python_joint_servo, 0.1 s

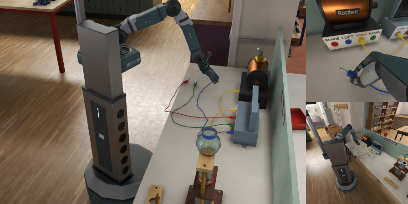R joints 43 60 99 -10 72, 522 -386 839, 58 24 -78, -14 -91 -39, 4, tips 15 32 124, 16 58 126, 7 45 63. Torso joints 732. Base. Camera -1240 -1388 1970, 63 55 -54, 65 -76 -2
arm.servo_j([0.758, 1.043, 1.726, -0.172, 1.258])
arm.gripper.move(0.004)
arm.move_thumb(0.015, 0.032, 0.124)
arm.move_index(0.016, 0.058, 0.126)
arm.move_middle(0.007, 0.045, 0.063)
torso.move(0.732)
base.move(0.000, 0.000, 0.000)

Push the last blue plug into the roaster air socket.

arm.servo_j([0.764, 1.053, 1.682, -0.095, 1.410])
arm.gripper.move(0.000)
arm.move_thumb(0.016, 0.041, 0.122)
arm.move_index(0.017, 0.050, 0.123)
